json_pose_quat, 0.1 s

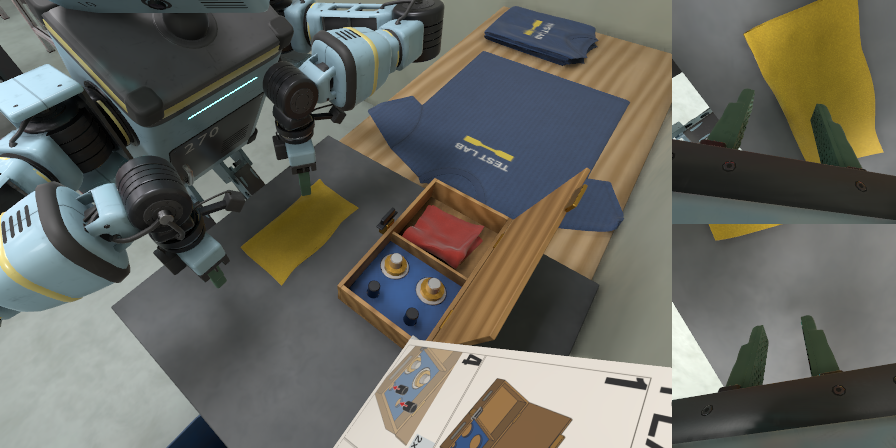R 377 -244 949, -1 1 -100, 100 -1 -1, 33. L 341 24 934, 0 0 -100, 80 -60 0, 56. Base. Camera 718 -310 1464, -38 44 -81, 77 63 -2
{"right": {"position": [0.377, -0.244, 0.949], "rotation": [0.006, -0.712, -0.702, -0.002], "gripper": 0.033}, "left": {"position": [0.341, 0.024, 0.934], "rotation": [0.001, -0.895, -0.447, 0.001], "gripper": 0.056}, "base": [0.000, 0.000, 0.000]}

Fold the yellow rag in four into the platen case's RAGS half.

{"right": {"position": [0.383, -0.258, 0.953], "rotation": [0.003, -0.712, -0.702, 0.000]}, "left": {"position": [0.345, 0.008, 0.941], "rotation": [0.001, -0.944, -0.331, 0.001], "gripper": 0.065}}
